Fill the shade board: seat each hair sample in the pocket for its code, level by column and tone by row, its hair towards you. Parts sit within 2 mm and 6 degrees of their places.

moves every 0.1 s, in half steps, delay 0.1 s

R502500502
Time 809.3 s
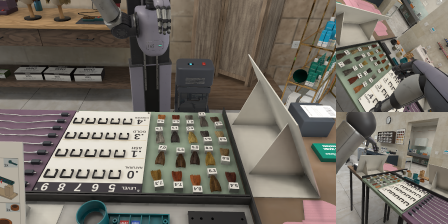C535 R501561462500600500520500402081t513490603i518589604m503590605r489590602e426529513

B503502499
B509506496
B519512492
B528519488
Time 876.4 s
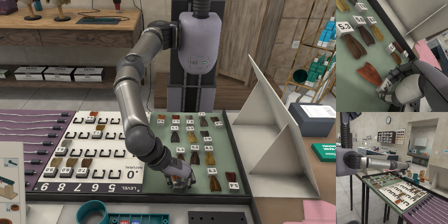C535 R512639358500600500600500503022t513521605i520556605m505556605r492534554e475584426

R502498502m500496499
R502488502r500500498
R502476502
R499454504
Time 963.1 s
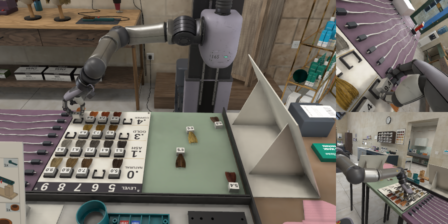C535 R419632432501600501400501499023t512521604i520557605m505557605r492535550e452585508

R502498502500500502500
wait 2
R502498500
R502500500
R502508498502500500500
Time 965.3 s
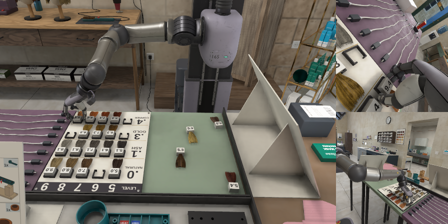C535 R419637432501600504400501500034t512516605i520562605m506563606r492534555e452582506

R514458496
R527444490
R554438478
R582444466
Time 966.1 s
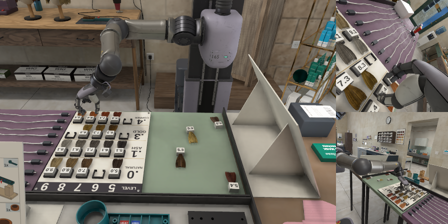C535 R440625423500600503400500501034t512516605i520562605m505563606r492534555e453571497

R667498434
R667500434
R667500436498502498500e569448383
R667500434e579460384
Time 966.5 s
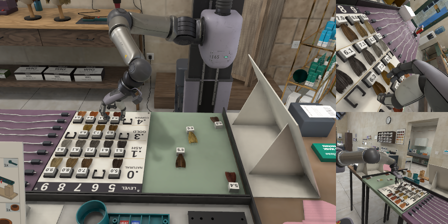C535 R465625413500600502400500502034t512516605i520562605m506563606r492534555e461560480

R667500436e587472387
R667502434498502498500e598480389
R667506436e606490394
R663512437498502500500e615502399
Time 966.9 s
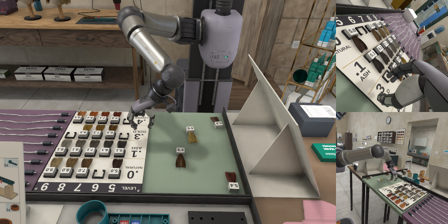C535 R490625403500600501400500503034t512516605i520562605m505563606r492534555e475556462

R650526443e613514412
R631538451e603528425
R598542464
R569538476498500498500
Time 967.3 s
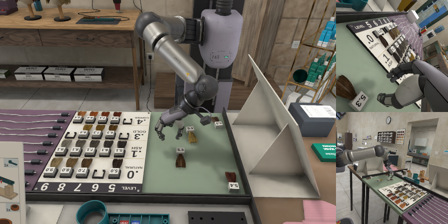C535 R510630395500600501400499504034t512516605i520562605m505563606r492534555e492559450

R541526488
hold
hold
hold
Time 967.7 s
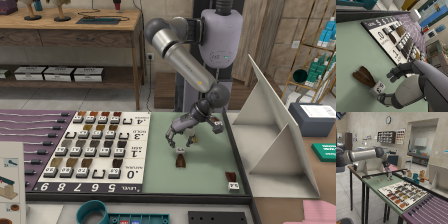C535 R515633393500600500400500504034t512516605i520562605m505563606r492534555e496561447

hold
R500514500
R500528500
R500534502
R502532502t501505500i500497501m500495500
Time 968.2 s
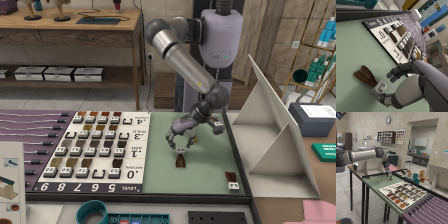C535 R515636393500600500400500504034t512516605i520562605m506563606r492534555e496562447

R502522502i500496501m500494500
Rt500505500i500495500m500494500
Rt500505500i500493500m500494500
Rt500502500i500493500m500499500
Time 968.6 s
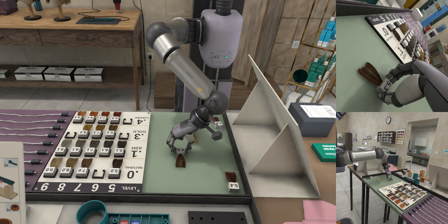C535 R515639393500600500400500504025t513520605i520558606m505557606r492534555e497564446

Ri500499499m500498499
Rt501506499i500498499m500497499r500500499
Rt501508498r500500497
Ri500497499m500496499
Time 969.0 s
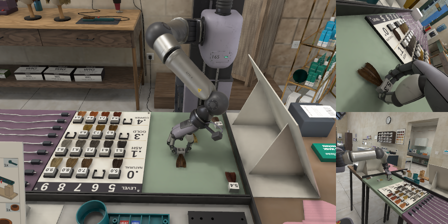C535 R515639393500600500400500504023t513521605i520556605m506556606r492534555e497564446

hold
R500500502r500500498
hold
R499502504
Rr500501498
hold
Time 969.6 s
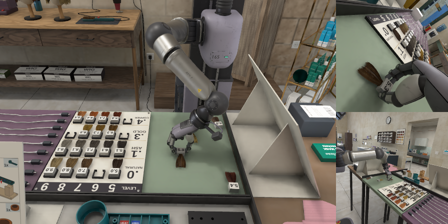C535 R515640393500600500400500504022t513521604i520556605m506556606r492534551e497564446

R500500502
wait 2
R502490500
R502476500
R500456500
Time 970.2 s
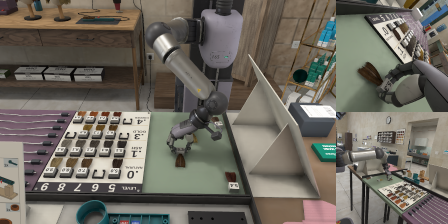C535 R515639393500600500400500504022t513521604i520556605m506556606r492535549e496563446

R496438499500494500500e488472512
R484430490500482502500e478468519
R471434480500466502500e467470525
R455452464498446500500
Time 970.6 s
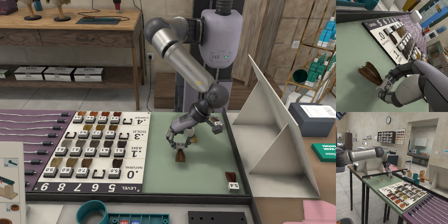C535 R513631392500600500400500499022t513521604i520556605m506556606r492535549e494559449

R445470451498426500500
R440486444498410500500
R440492444498400500500e431500544
R446496449498394500500e428510546
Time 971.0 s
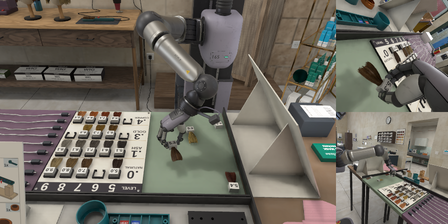C535 R505626385501600500407500463022t513521604i520556605m506556606r492535549e485557454

R451496456498392502500e428516548
R461496465498392502500e432520550
R466496474498392502500
R472496486498392500500
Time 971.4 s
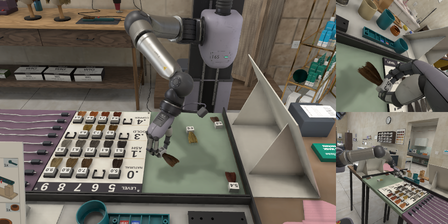C535 R498626378501600500441501419022t513521604i520556605m506556606r492535549e475559461

R475496497498392500500
R475496510498392500500
R477496521496392501500
R474498534496392501500
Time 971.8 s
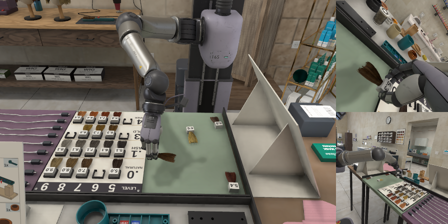C535 R494626377501600502494502400022t513521604i520556605m506556606r492535549e467563469

R470498547496392501500
R464496558498390500500
R459496568498390500500
R450496578498388498500e478540529
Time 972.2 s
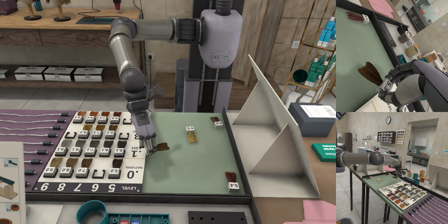C535 R489626384500600502548501412022t513521604i520556605m506556606r492535549e462569475

R443496587498388498500e483536523
R432500594498390498500
R425506597498392498500
R422518592500402498500
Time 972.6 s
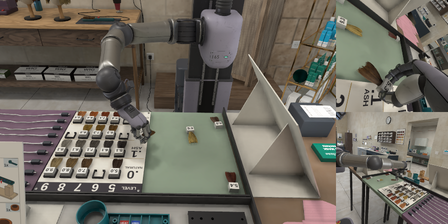C535 R480627397500600501588501452022t513521604i520556605m506556606r492535549e459574479

R427526581500414498500
R442530563502434500500
R458526544502454500500
R475518526
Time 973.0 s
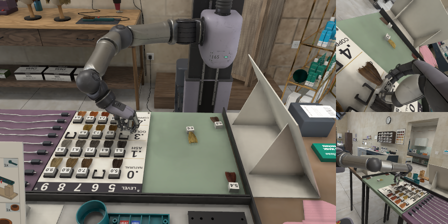C535 R469630409501600501600499493022t513521604i520556605m506556606r492535549e459576478

R488510514500486502500
hold
hold
R502498502
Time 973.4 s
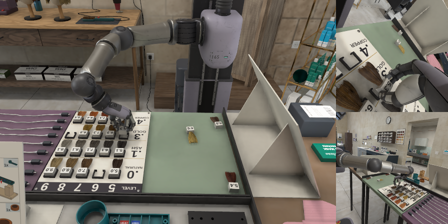C535 R466632411500600501600500501022t513521604i520556605m506556606r492535549e460576477

hold
hold
hold
hold
R504496499
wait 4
R502508502496500499500
R502516502494500499500
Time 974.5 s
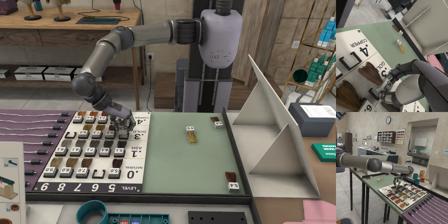C535 R466632411500600501600500502022t513521604i520556605m506556606r492535549e460576477

R503524504
R502522502
R502520502
R502514502t501505499i499498500m500497499
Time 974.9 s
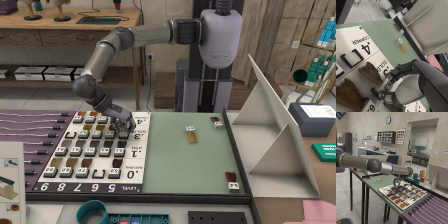C535 R467635411501600499600499502022t513521604i520556605m506556606r492535549e459577478

R502510502t500502500i500499500m500499500
Rt500499500i500501500m500501500
Rt500498500i500502500m500502500
Rt500497500i500504500m500504500
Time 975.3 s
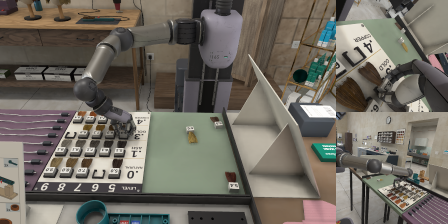C535 R467637411501600498600499502025t513520605i520557605m506556606r492535549e459578478

Rt500496500i500505500m500505500
Rt500497500m500505500r500499503
Rr500499504
Rr500499505
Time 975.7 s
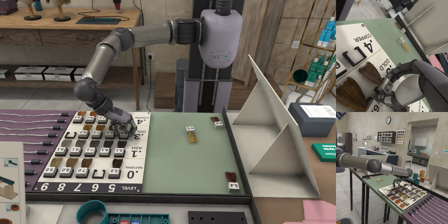C535 R467637411501600498600499502033t513516605i520562605m506562606r492534551e459578478

hold
R502488500
R504476501t500502500i500499500m499498499r500500501
R512458502500504500500
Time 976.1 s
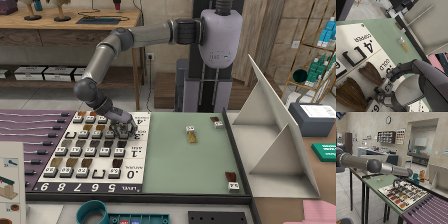C535 R467637411501600498600499502034t513516605i520562605m506563606r492534555e459577478

R529444504500510500500
R557440506500522502500
R586444508500534502500
R621460511501548504500
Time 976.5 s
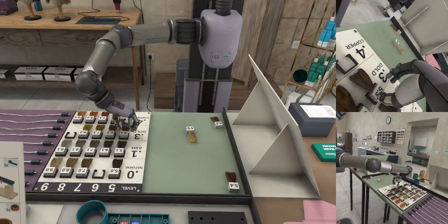C535 R471629411500600499600500495031t513518605i520561605m505561605r492534555e457575483

R645476514501560504500
R664488517501568504500
R672494520502574502500
R677496524502578502500e497500506
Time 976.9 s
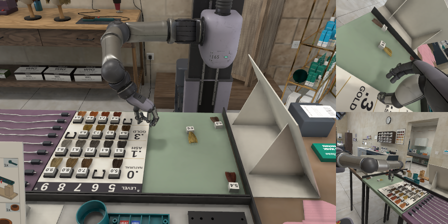C535 R492626413496600500594504466031t513518605i520561605m505561605r492534555e455574490

R678496528502580500500
R676496532502582500500
R673496536502584500500
R667500541504586499500
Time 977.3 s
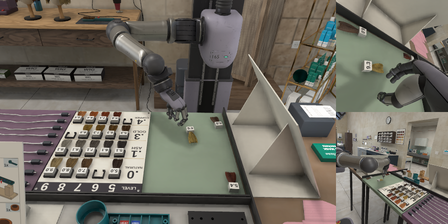C535 R518626417494600504572507431031t513518605i520561605m505561605r492534555e456572486

R664508546504588497500e568462379
R648522546502584498500e587472369
R630536546502576498500
R598540539500560498500
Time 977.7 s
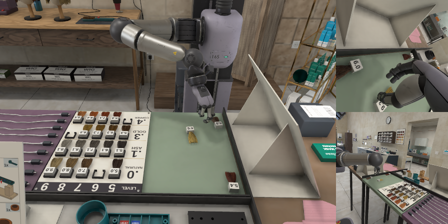C535 R541628424495600509536510407031t513518605i520561605m505561605r492534555e468567467

R571536528499542496500
R541524519500526498500
R522514511
hold
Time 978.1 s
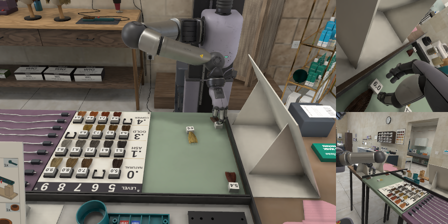C535 R552633428498600509514509401031t513518605i520561605m505561605r492534555e477567457

hold
hold
hold
R500514500
R500528500
